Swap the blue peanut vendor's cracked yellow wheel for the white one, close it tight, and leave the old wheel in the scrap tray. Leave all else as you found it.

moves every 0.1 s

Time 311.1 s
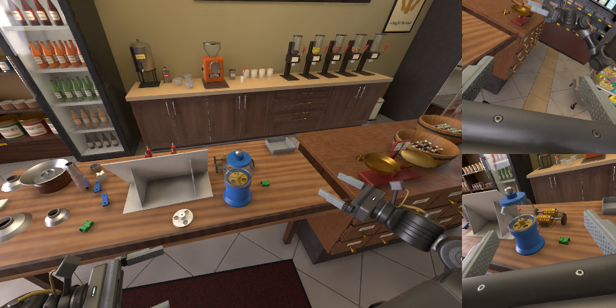C537 R580608352439507579579502561110e619629241 L466606286592511538540480410110e364619214

hold
R500498500 L500497500
R500492500e500491500 L500491500e500491500
R500483500e500482500 L500483500e500482499
R500475500e500476500 L500476500e500476500
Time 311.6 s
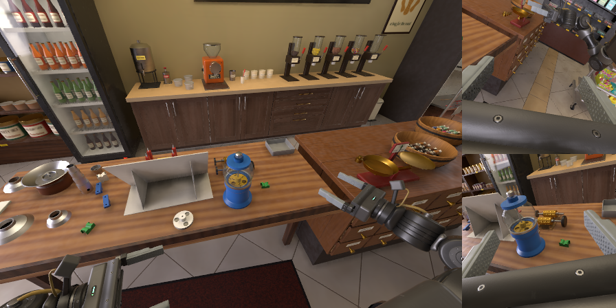C537 R580608352439507579579502561110e620630241 L466606286592511538540480410110e364620214

R500471499e502475501 L500472500e499475502
R500473500e502476501 L500473500e499476502
R500476500e501477500 L500476500e499477501
R500479500e500478500 L500478500e500478499
R500478500e500478500 L500478500e500478499
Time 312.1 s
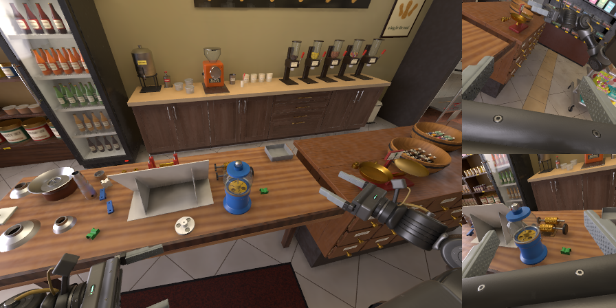C537 R580607352439507579579502561110e620629241 L466604286592511538540480410110e364619215

R500480500e499478499 L500479500e501478498
R500484500e497481498 L500484500e502480496
hold
R500498500
hold
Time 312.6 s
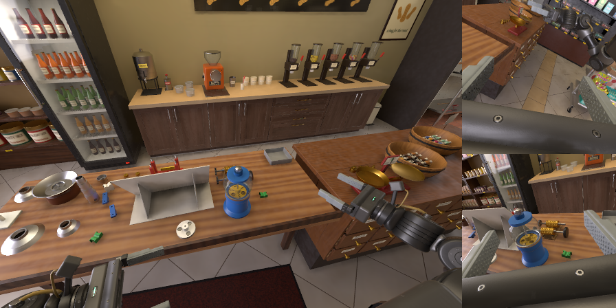C537 R580609352439507579579502561110e619629241 L466606286592511538540480410110e364619214

hold
hold
hold
B500500497
B500500489
B500500476
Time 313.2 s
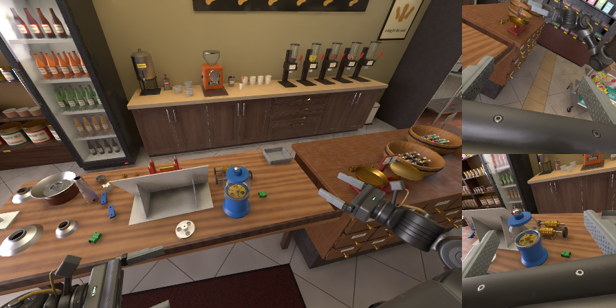C537 R580608352439507579579502561110e620629241 L466606286592511538540480410110e364619214

R501500499 B500500462
R502500499 B500500451
B500500442
B500500434
L501500500 B500500427
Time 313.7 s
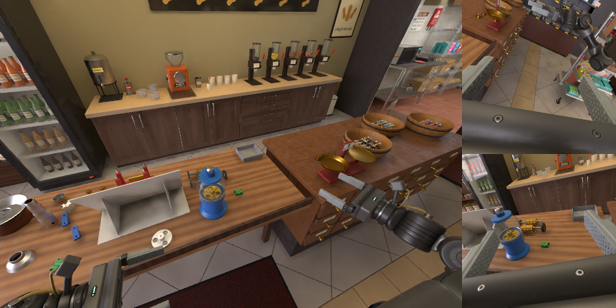C537 R580608352439507579579502561110e620628240 L466606286592511538540480410110e364619214

R501500499 B500500423
B500500423
B500500422
B500500425
B500500430
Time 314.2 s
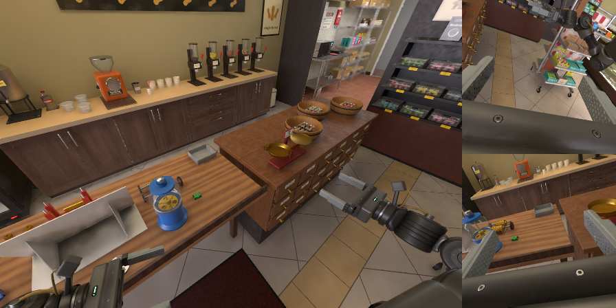C537 R580608352439507579579502561110e619628240 L466606286592511538540480410110e364619214

B500500437
B500500446
R499499501 B500500456
B500500468
R498500501 B500500482
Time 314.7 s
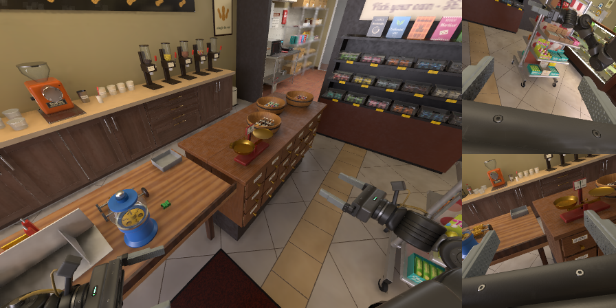C537 R580608352439507579579502561110e620628239 L466606286592511538540480410110e364619216

R498500500 L498500499
R498500500 B500500499
B500500499
B500500496
B500500494
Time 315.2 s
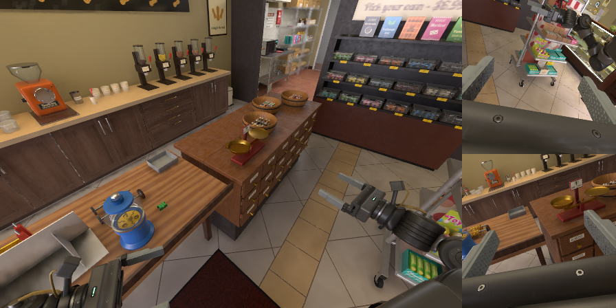C537 R580608352439507579579502561110e620629241 L466606286592511538540480410110e364619214

B500500492
B500500491
B500500490
B500500489
B500500488
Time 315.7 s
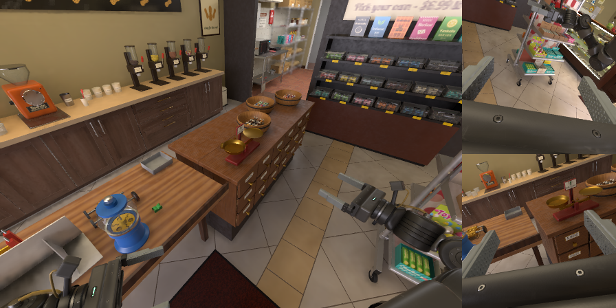C537 R580608352439507579579502561110e619629241 L466606286592511538540480410110e364619214

B500500486
B500500485
B500500485
B500500484
B500500483
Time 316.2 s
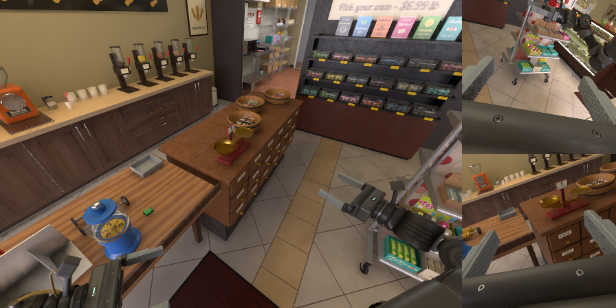C537 R580608352439507579579502561110e619629240 L466606286592511538540480410110e364619215

B500500483
B500500483
B500500482
B500500482
B500500482
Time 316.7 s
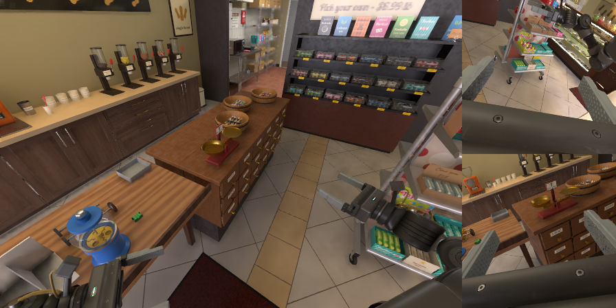C537 R580608352439507579579502561110e619629240 L466606286592511538540480410110e364619214

B500500482
B500500482
B500500483
B500500484
B500500485
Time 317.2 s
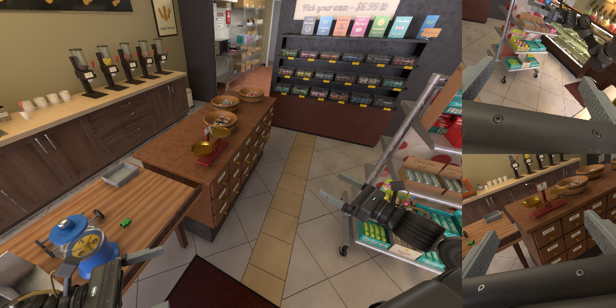C537 R580608352439507579579502561110e619629240 L466606286592511538540480410110e364619214

B500500486
B500500486
B500500486
B500500488
B500500490
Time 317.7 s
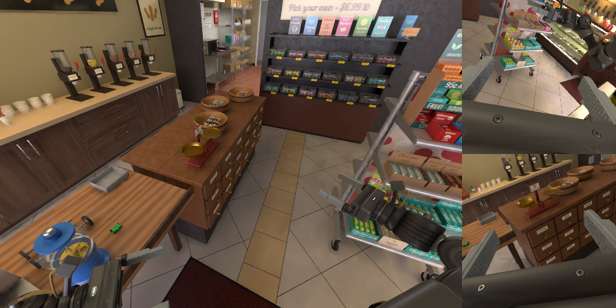C537 R580608352439507579579502561110e619629240 L466606286592511538540480410110e364619214

B500500491
B500500492
B500500494
B500500496
B500500497
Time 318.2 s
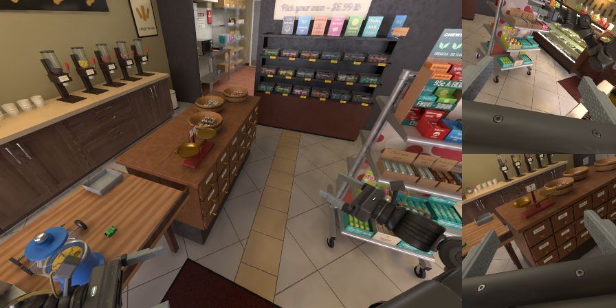C537 R580608352439507579579502561110e619629240 L466606286592511538540480410110e364619214

hold
hold
hold
hold
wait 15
Le490488503
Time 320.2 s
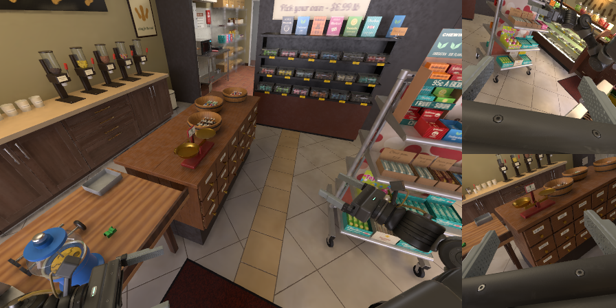C537 R580608352439507579579502561110e619629240 L466606286592511538540480410110e364619214

Le482478505
Le480473507
Le482474508
Le484475509
Le486476510
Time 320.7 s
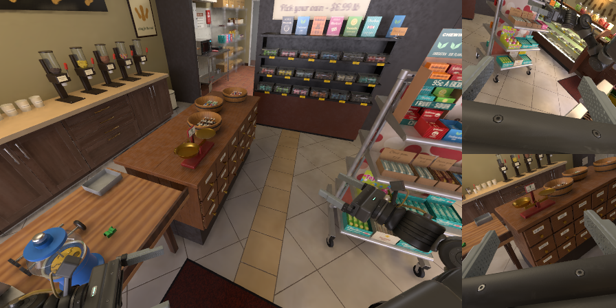C537 R580608352439507579579502561110e619629240 L466606286592511538540480410110e356607218

Le487476510
Le489477511
Le490478511
Le492480511
Le492479512
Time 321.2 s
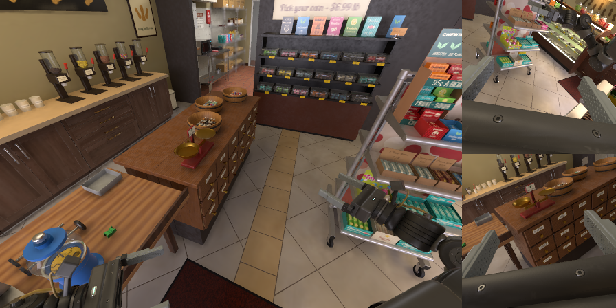C537 R580608352439507579579502561110e619629240 L466606286592511538540480410110e350596223

Le494482511
hold
hold
hold
hold
B504500498
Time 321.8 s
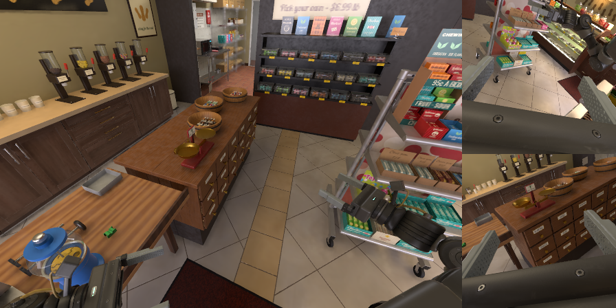C537 R580608352439507579579502561110e619629241 L466606286592511538540480410110e349591226

B511500494
B519500489
B527500484
B536499479
R500501502 B543499475
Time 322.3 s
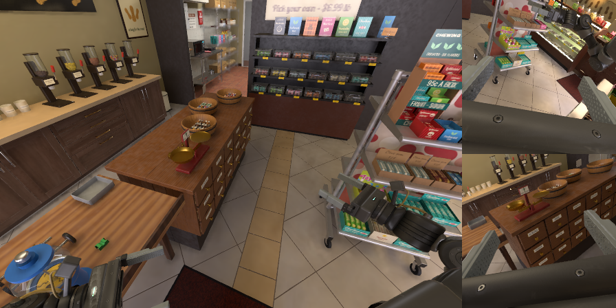C537 R580608352439507579579502561110e619629241 L466606286592511538540481410110e349591227

B549499473
B555498470
B560498466
B564498464
B568498463
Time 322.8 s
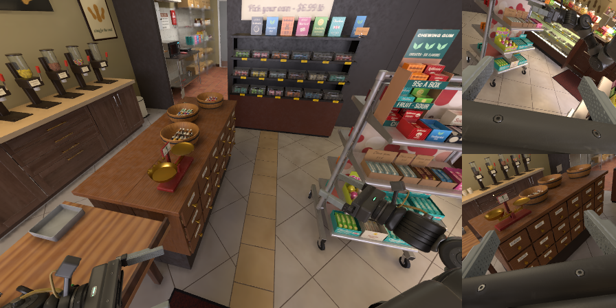C537 R580608352439507579579502561110e619629241 L466606286592511538540481410110e349591226

B570497460
L501500501 B572497459
B573497460
B572497461
R501500500 B570497461
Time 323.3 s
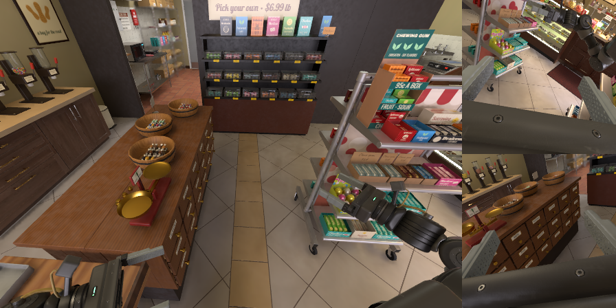C537 R580608352439507579579502561110e620629240 L466606286592511538540480410110e349591226

B566498464
B563498467
B558498468
B553498469
B545499475
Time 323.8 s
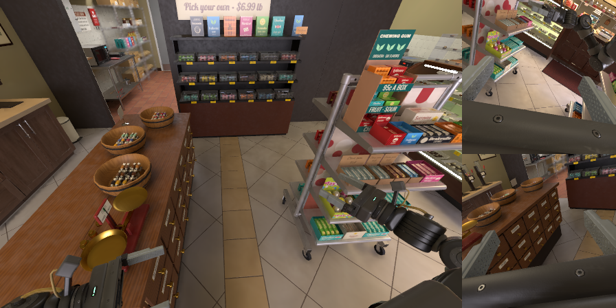C537 R580609352439507579579502561110e620628240 L466606286592511538540480410110e349591226

B538499479
B532499483
R500499497 L500499496 B524499486
B515499493
B507499497
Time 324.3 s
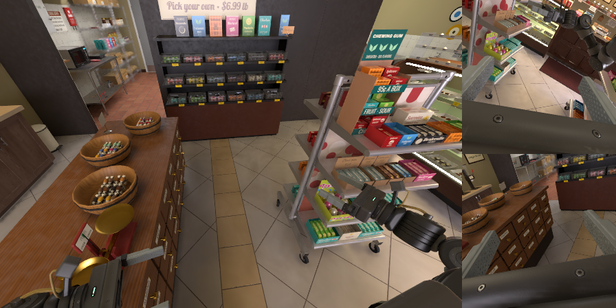C538 R580609352439507579579502561110e620629239 L466606286592511538540480410110e349591225

B502500501
B500500505
B499500511
B500500517
B500500523
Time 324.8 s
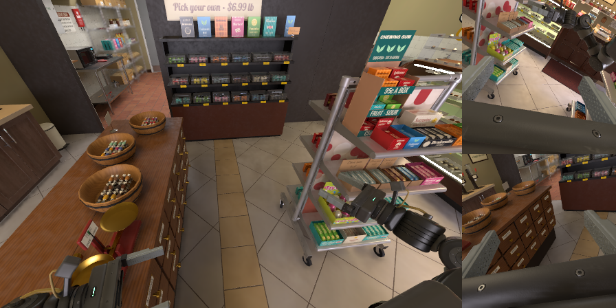C537 R580609352439507579579502561110e619629241 L465606286592511538540480410110e348591226

R498499501 B500500528
B500500534
B500500539
R500500500 B500500545
B500500549
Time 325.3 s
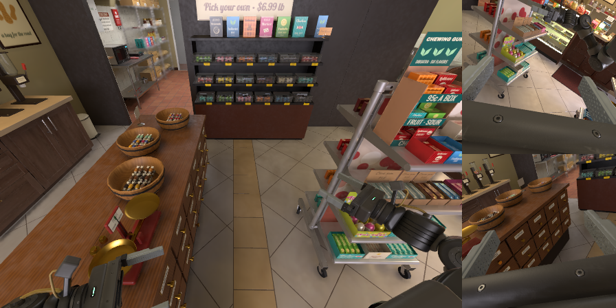C537 R579608352439507579579502561110e619629241 L466606286592511538540480410110e348591226

B500500555
R499500500 B500500558
L499500499 B500500561
B500499566
B500499570
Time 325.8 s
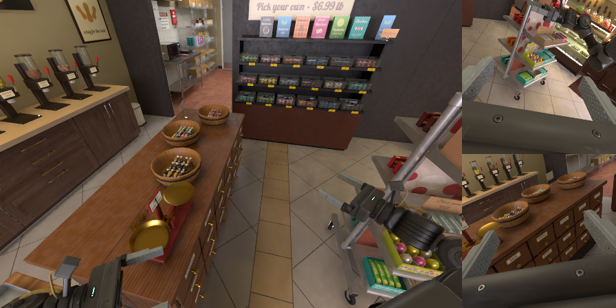C537 R579608352439507579579502561110e619629241 L465606286592511538540480410110e348591226

B500499573
B500499576
R499500500 B501499579
B501499581
B500499584
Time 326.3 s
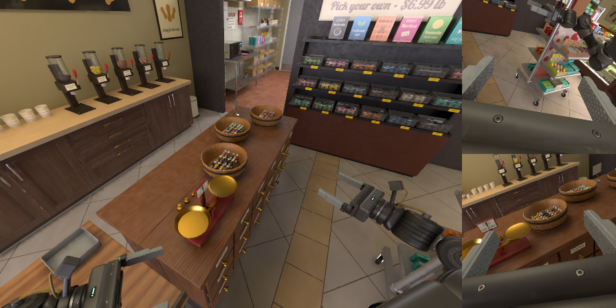C537 R579609352439507579579502561110e618629245 L465606286592511538540480410110e348591221

B500499584
B500499585
B501499587
B501499588
B501499589
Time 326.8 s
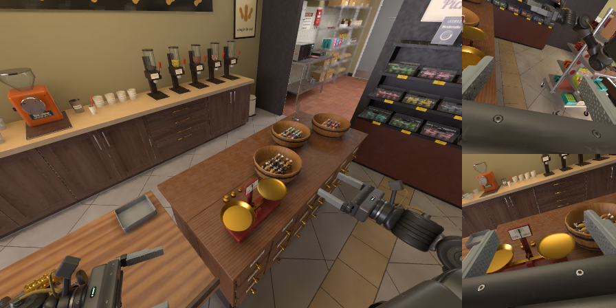C537 R579609353439507579579502561110e619629241 L465606286592511538540480410110e348591226

B500499587
B500499587
B501499586
B501499585
B501499584
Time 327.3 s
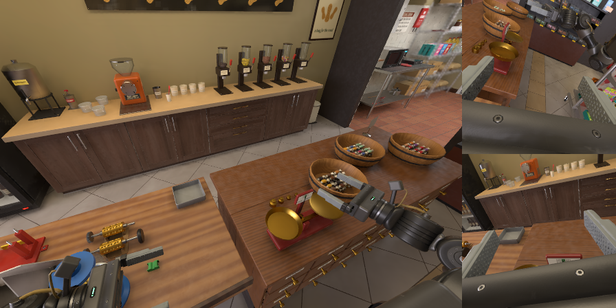C537 R579608353439507579579502561110e619629241 L465606286592511538540480410110e348591226

B501499580
B501499579
B501499576
B501499573
B501499569
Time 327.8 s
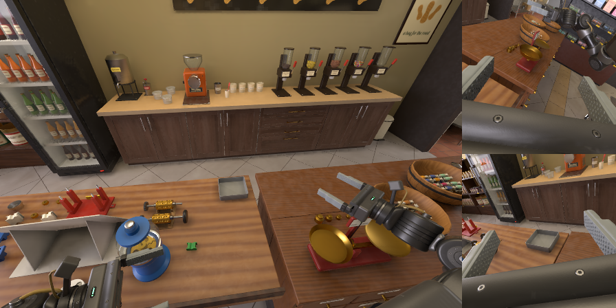C537 R579608353439507579579502561110e619629241 L465606286592511538540480410110e349591226

R501500500 B501499566
B501499562
B501499557
B501499552
B501499548
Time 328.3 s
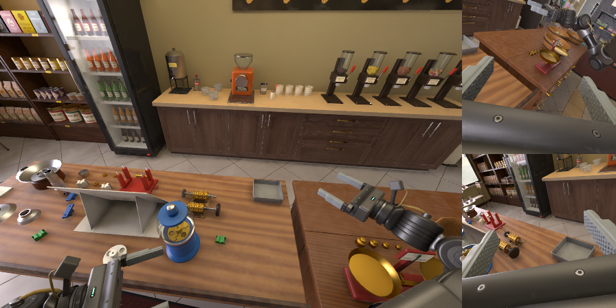C537 R579608352439507579579502561110e619629241 L465606286592511538540480410110e349591226

R501500500 B500499544
B500499540
B501499532
R501500499 B501498527
L501500501 B501498523
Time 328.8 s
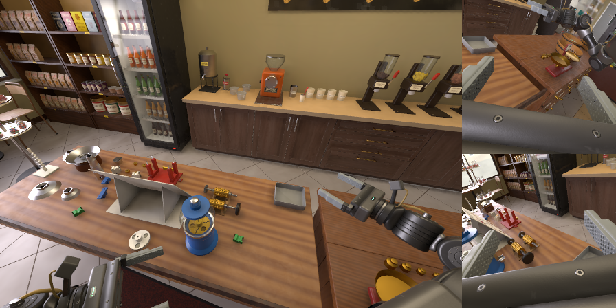C537 R579608352439507579579502561110e619629241 L465606286592511538540480410110e349591226

B500498518
R501500499 B500498511
B500498506
hold
hold
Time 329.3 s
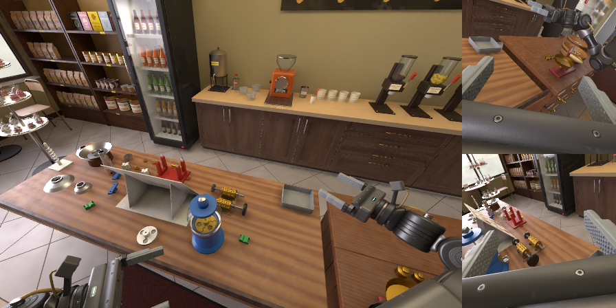C537 R580608352439507579579502561110e619629241 L466606286592511538540480410110e349591226

R499500501499500500460 B500500500
R495501502496502499460
R489503504492505498460
R483505507487507497460
R479506508484509496500
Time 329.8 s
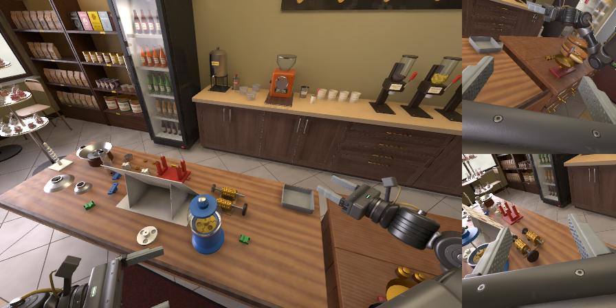C537 R576610354444517581583506556066e621628244 L466606286592511538540480410110e349591226

R479505509483509496500
R479506509482509496500
R478506509482510496500
R479506507483510496500
R483504505486508497500
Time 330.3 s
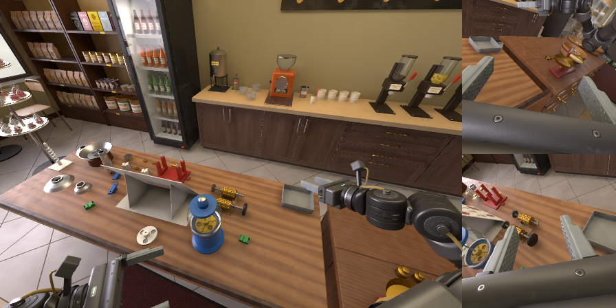C537 R566613358458542580591514540055e635612268 L466606286592511538540480410110e348591226

R487503504489506498500
R488502503491504498500e510450549
R489502502491504498500e508444549
R490502501492503498500e502446544
R493503501493503498500e500455535
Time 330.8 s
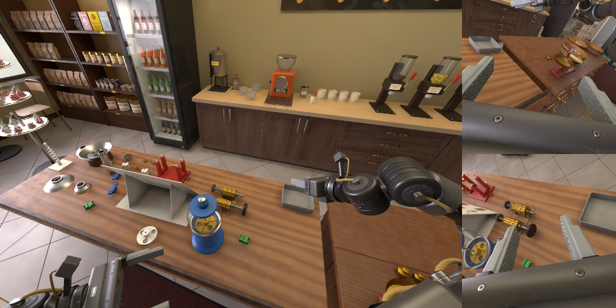C537 R559614360468558575595516528055e640585293 L466606286592511538540480410110e348591226

R494503500494503499500e494468529
R495503500494503499500e491476528
R495502500495503499500e489482527
R494502501495503499500e486488527
R493502501494503499500e484492527
